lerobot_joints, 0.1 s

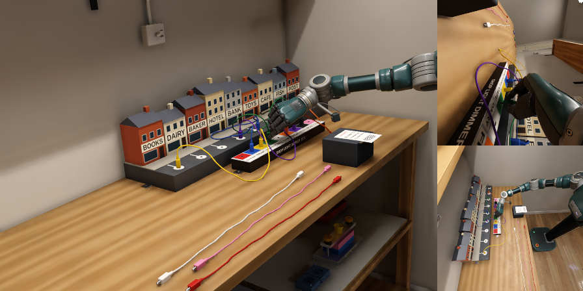R joints 56 34 -60 57 125 -48 -125, 706 -99 58, 64 31 -70, -21 95 23, 0, tips 8 36 124, 17 55 126, 7 45 63, -10 43 56, -22 42 52. Torso joints 693. Base. Camera -160 1148 550, 62 -71 -32, -77 -64 -8
{"j1.pos": 55.6, "j2.pos": 33.7, "j3.pos": -60.2, "j4.pos": 57.4, "j5.pos": 124.7, "j6.pos": -47.6, "j7.pos": -125.2, "grip.pos": 0, "thumb_x.pos": 7.6, "thumb_y.pos": 36.4, "thumb_z.pos": 123.6, "index_x.pos": 17.1, "index_y.pos": 54.9, "index_z.pos": 126.3, "middle_x.pos": 6.7, "middle_y.pos": 44.8, "middle_z.pos": 63.2, "ring_x.pos": -10.3, "ring_y.pos": 43.0, "ring_z.pos": 56.4, "little_x.pos": -22.0, "little_y.pos": 41.9, "little_z.pos": 51.5, "t1.pos": 693.4, "forward.pos": 0.0, "left.pos": 0.0, "turn_left.pos": 0.0}

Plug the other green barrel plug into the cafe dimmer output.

{"j1.pos": 55.7, "j2.pos": 33.7, "j3.pos": -60.2, "j4.pos": 57.1, "j5.pos": 124.5, "j6.pos": -47.5, "j7.pos": -125.3, "grip.pos": 0, "thumb_x.pos": 13.0, "thumb_y.pos": 65.4, "thumb_z.pos": 110.6, "index_x.pos": 22.3, "index_y.pos": 21.4, "index_z.pos": 106.8, "middle_x.pos": 6.7, "middle_y.pos": 44.5, "middle_z.pos": 63.4, "ring_x.pos": -10.5, "ring_y.pos": 43.2, "ring_z.pos": 56.2, "little_x.pos": -21.6, "little_y.pos": 41.9, "little_z.pos": 51.4, "t1.pos": 693.3, "forward.pos": 0.0, "left.pos": 0.0, "turn_left.pos": 0.0}
